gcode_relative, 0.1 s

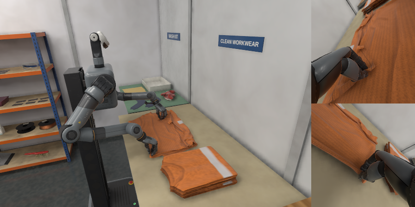R 293 -254 29, -4 0 -100, 100 4 -4, 0, tips 17 38 125, 24 53 125, 6 51 127, -13 47 121. L 489 204 21, 0 -2 -100, -62 79 -1, 1, tips 17 -35 124, 24 -52 125, 6 -53 125, -13 -56 121. Base. Camera 117 -1274 791, 20 90 -38, 97 -24 -6

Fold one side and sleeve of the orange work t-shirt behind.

T2 G91 G1 X0.3 Y-0.3 Z-0.8 A0.0 B0.0 C0.0 S0.0
T2 M100 (thumb) 0.0 -1.0 0.1
T2 M100 (middle) 0.0 1.5 0.0
T2 M100 (ring) 0.1 1.2 0.0
